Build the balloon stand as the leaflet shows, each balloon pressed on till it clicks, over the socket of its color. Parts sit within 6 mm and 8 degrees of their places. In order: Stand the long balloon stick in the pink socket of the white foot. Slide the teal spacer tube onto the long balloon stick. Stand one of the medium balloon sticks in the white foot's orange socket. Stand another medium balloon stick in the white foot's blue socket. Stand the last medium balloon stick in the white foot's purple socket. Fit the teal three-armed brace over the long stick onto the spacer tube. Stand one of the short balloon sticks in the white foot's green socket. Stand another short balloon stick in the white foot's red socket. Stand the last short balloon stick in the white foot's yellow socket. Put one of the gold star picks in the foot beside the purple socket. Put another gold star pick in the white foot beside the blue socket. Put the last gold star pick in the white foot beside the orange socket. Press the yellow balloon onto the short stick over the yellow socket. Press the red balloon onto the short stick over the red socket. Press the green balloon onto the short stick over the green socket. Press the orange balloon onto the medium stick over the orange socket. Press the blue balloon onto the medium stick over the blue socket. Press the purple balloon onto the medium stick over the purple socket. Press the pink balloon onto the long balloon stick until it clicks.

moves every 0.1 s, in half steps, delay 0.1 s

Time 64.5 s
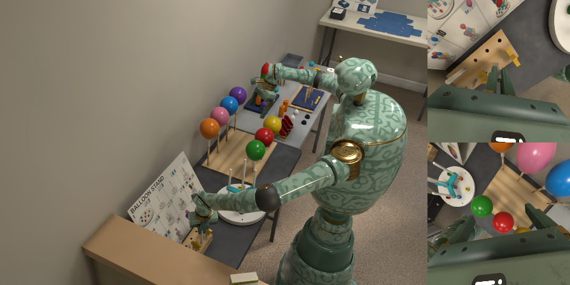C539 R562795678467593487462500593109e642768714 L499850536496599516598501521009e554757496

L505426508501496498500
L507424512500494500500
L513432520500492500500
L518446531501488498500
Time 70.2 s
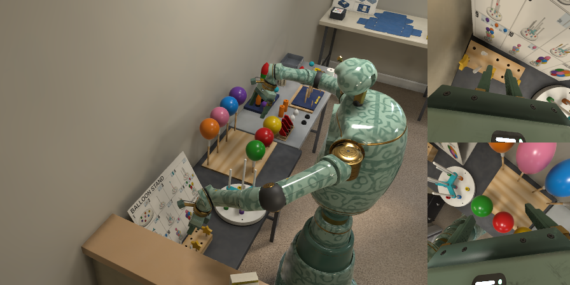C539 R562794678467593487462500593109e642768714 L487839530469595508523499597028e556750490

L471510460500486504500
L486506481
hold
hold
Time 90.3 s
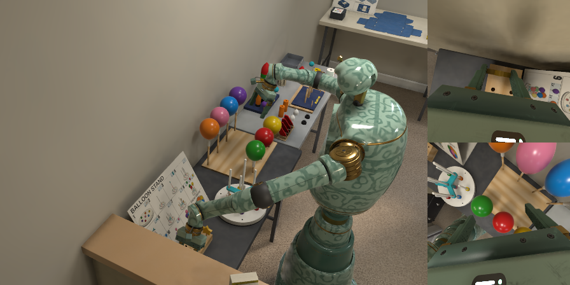C539 R562794678467593487462500593109e642768714 L482859505477587457412499547050e552769511

L500452500e494456472
L503440499e494446468
L504438500501502498500
L508446505501512498500
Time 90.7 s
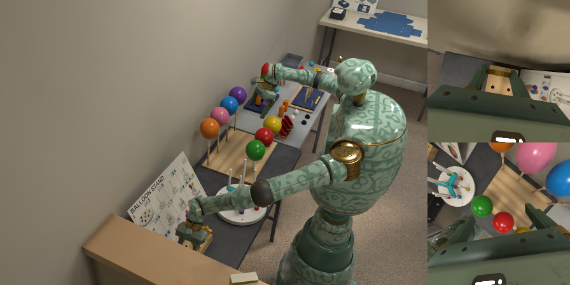C539 R562795678467593486462500593109e642769714 L482850505476587457412499547050e551761505

L516458512500522500500
L525464521500536500500e524472440
L531466529500548500500e529478436
L535470534500552500500
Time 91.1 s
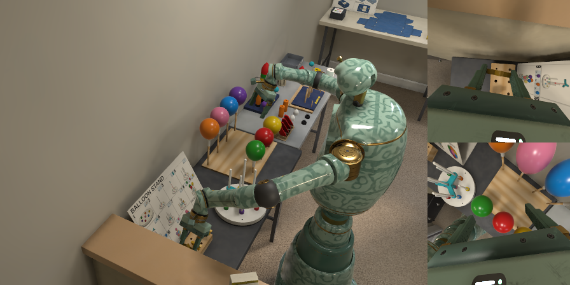C539 R562795679467593486462500593109e642769714 L486840507469587462421499562050e554753495

L537476538500554500500
L538482541500554500500
L540488545500556500500
L539492546500556500500
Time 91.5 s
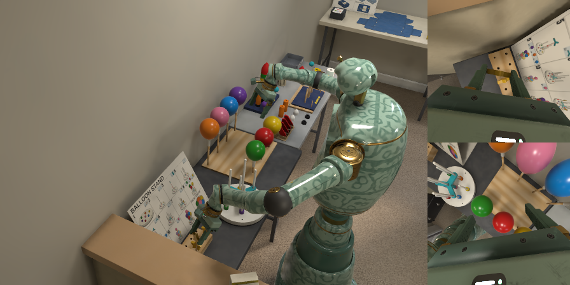C539 R562795678467593486462500593109e642769714 L494834516456587477453499588050e560749483

L541494547501554498500
L543498548501554498500
L543500548502554501500e516496482
L543502551502554501500
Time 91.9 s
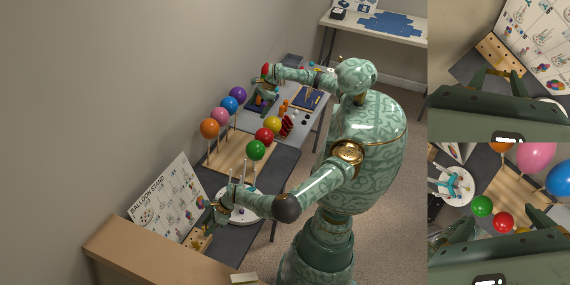C539 R562794678467593486462500593109e642768714 L503832526450587497494500600050e566749476

L545504552500554500500
L546510551500552500500
L545510552500552500500
L547512553501554498500e501508498
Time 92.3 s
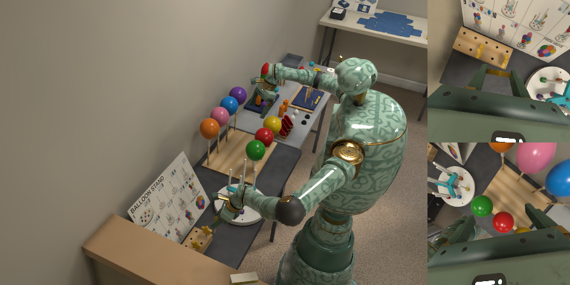C539 R562794678467593487462500593109e642768714 L513834538453586518535500594050e568748474

L547514553501554498500e498510503
L547516553500552500500
L549518553500552500500
L549522553500552500500e485510516
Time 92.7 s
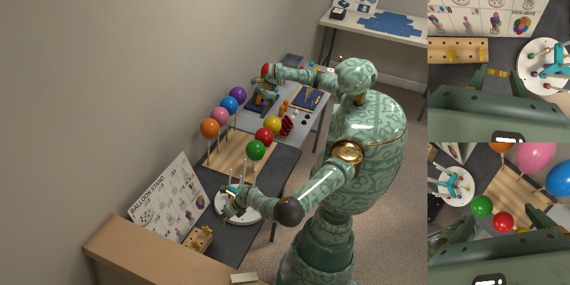C539 R562794678467593487462500593109e642768714 L523837550464586535570500572050e567750475

L549522553500552500500e483512520
L550526551500552500500e480518528
L549528550500552500500e476514534
L545528548500548500500e473510539
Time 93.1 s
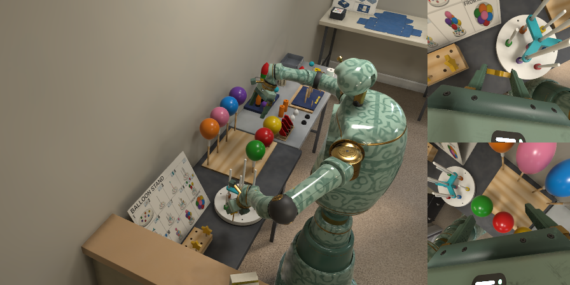C539 R562794678467593487462500593109e642769714 L534842562480587546592501539050e563753480

L543526544500544500500e477514535
L535522534500536500500e482516531
L524516522500524500500
L514508511500512500500
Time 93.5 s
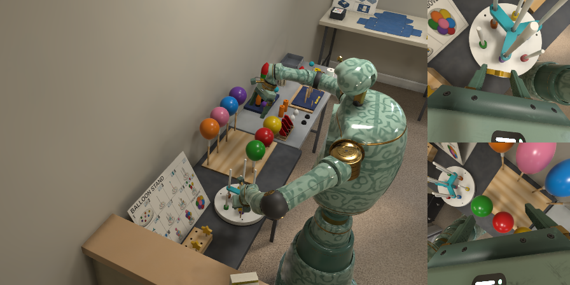C539 R562795678467593487462500593109e642769714 L543848571496587550600501507050e558756488

L505500503500504500500
hold
hold
hold
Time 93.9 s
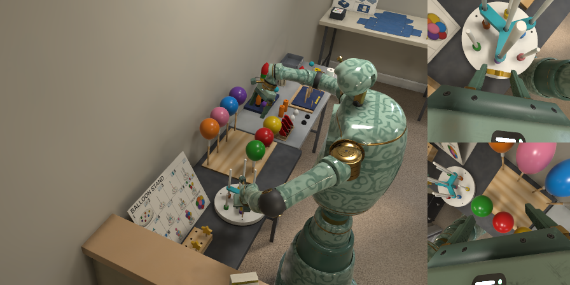C539 R562794678467593487462500593109e642769714 L545849573499587550600501501050e557757490

L499504497501500498500
L498508496500498496500e503508499
L499510497e504514498
L501510498e504514498
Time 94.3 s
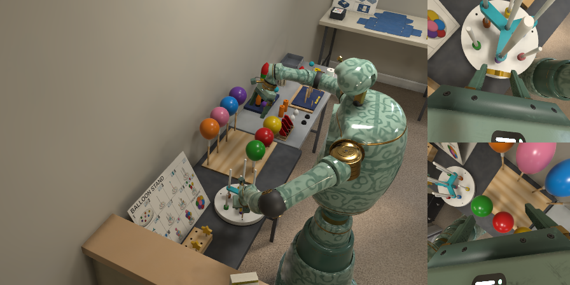C539 R562794678467593487462500593109e642769714 L545851572500587550600499502050e557757490

L501512498e503512499
L500510500e501508503
L502510501e500508504
L500510500
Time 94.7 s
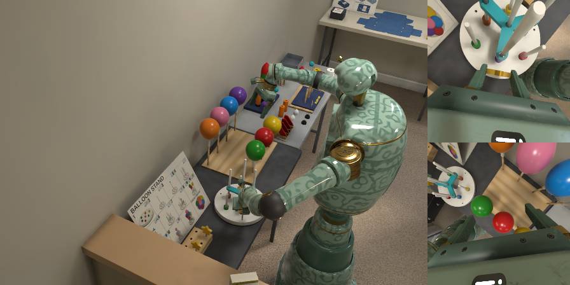C539 R562794678467593487462500593109e642769714 L545853572500587550600499502050e557760490

L500510500
L500510500
L501510498
L501510498
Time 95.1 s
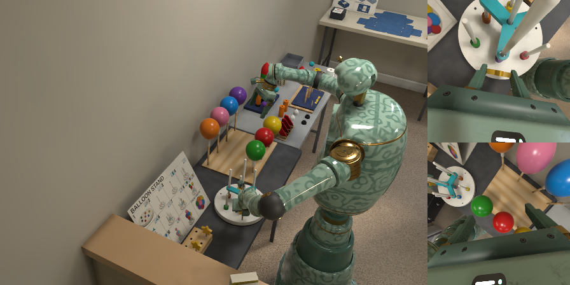C539 R562794678467593487462500593109e642769714 L545856572500587550600499502050e557761491

L500512500
L500510500
L500506500
hold
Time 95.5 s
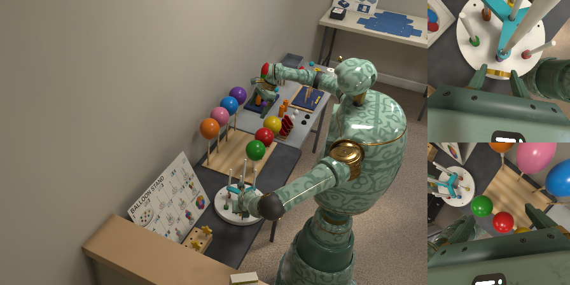C539 R562794678467593487462500593109e642769714 L544858572500587550600499502050e557763492

hold
hold
L500502500500500500514
hold
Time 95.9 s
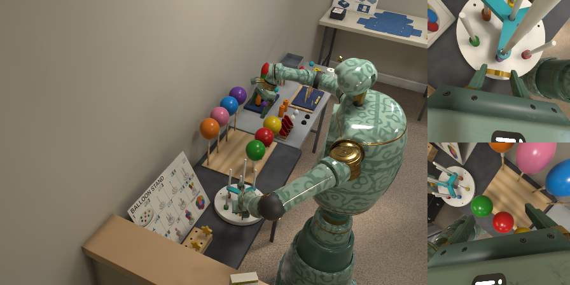C539 R562794678467593487462500593109e642769714 L544858572500587550600499502051e557763492

hold
hold
L503486492
L501464479
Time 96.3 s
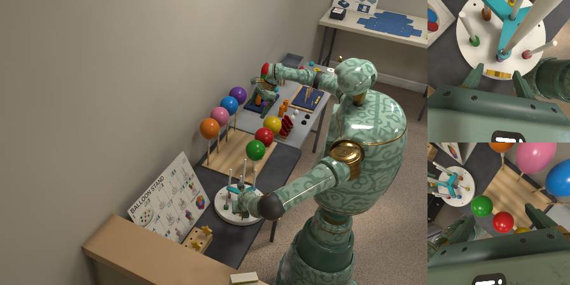C539 R562794678467593487462500593109e642769714 L545858572500587550600499502064e557763492

L498454473
L497456472500498500500
L487464473500488500497
L472474470500476500500
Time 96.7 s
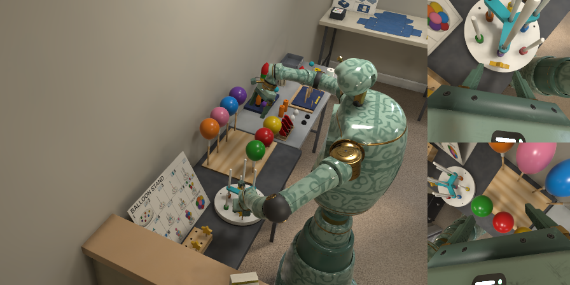C539 R562794678467593486462500593109e642769714 L544849566499587550600499504064e560757485

L455484467500464500484
L444492462500454500500
L437498458499450502488
L436500455499448502500
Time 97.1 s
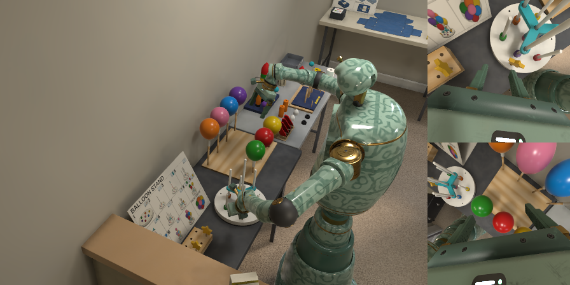C539 R562794678467593486462500593109e642769714 L533846558484587547594499534035e564756479

L436500455499446502494
L439502454499446502500
L442502456499446502500
L446504458500448500500
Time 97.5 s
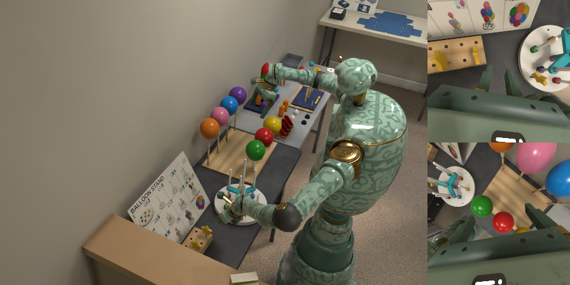C539 R562794678467593487462500593109e642769714 L519846548466587537573500568028e567758476

L457508468502454501500
L471508482499466502500
L485506490499478502500
L495502497
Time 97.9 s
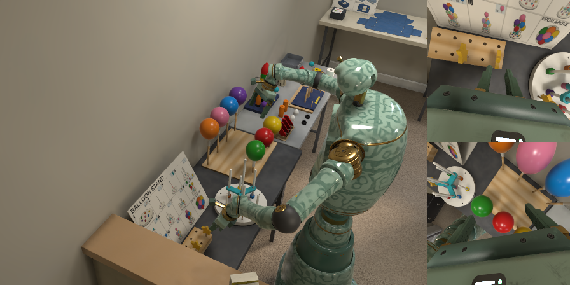C539 R562794678467593487462500593109e642769714 L510848542456587525549500587028e567761477

L500500500500498500500
hold
hold
L492516505e489504514
L485534509e480512528
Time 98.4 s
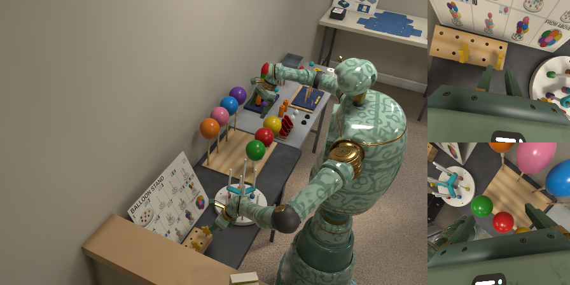C539 R562794678467593487462500593109e642769714 L510848542456586524547500588028e567762477

L481542512e482522531
L479540510
L483532508500498500500
L488524507
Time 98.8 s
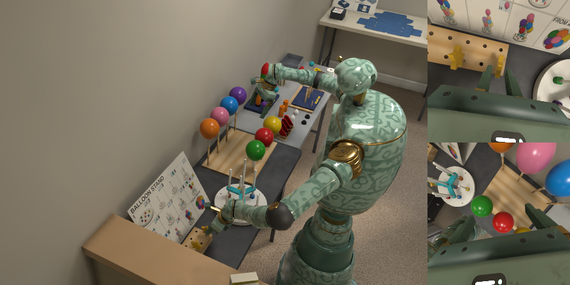C539 R562794678467593487462500593109e642768714 L505857544456587524547500588028e563766484

L494512506
L499502502500500500472
hold
hold
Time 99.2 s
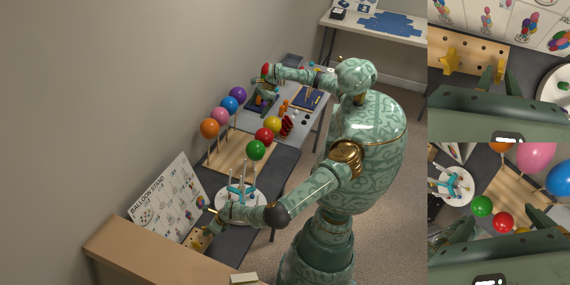C539 R562795678467593487462500593109e642769714 L504860546456587523546500589028e562768487

hold
L501494498
L501474498
L500452500
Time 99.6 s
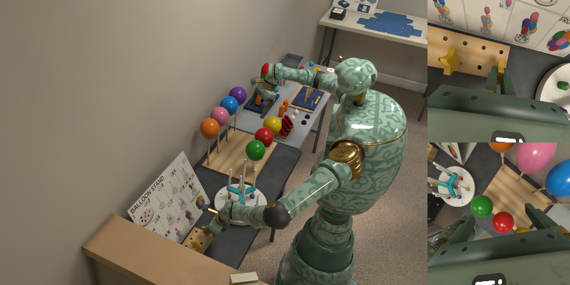C539 R562795678467593487462500593109e642769714 L504860545456587523546499589009e562767486

L500442500
L506444502500502500500
L523460505500506500500
L542478508500510500500
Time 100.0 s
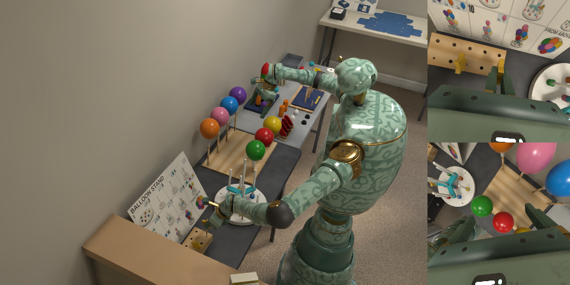C539 R562794678467593487462500593109e642769714 L504850545456587523546500589009e563762482

L570492516500514500500
L595500522500518500500e518498479
L608504528500522500500
L612504536500524500500
